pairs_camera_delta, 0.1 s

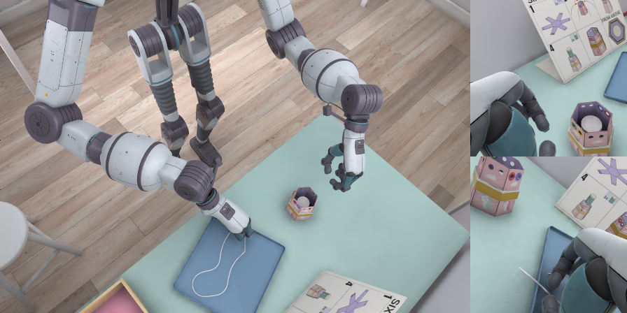R -7 216 1155, -3 48 88, 81 53 -26, 2, tips 24 42 133, 27 74 135, 8 54 92. L 281 63 1137, -37 53 76, -36 -84 41, 6, tips 24 -40 133, 26 -77 135, 8 -54 93. Base. Camera 1932, 6 -47 -88

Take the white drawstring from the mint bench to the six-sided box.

R: position x=+0 y=+1 z=+2 grip=+1 thumb thumb_x=+0 thumb_y=-1 thumb_z=+0 index index_x=+0 index_y=+1 index_z=+0 middle middle_x=-1 middle_y=+0 middle_z=+1 | L: position x=+0 y=+0 z=+0 grip=-1 thumb thumb_x=+0 thumb_y=+0 thumb_z=+0 index index_x=+0 index_y=+0 index_z=+0 middle middle_x=+0 middle_y=+0 middle_z=+0 | base forward=+0 left=+0 turn_left=+0.0
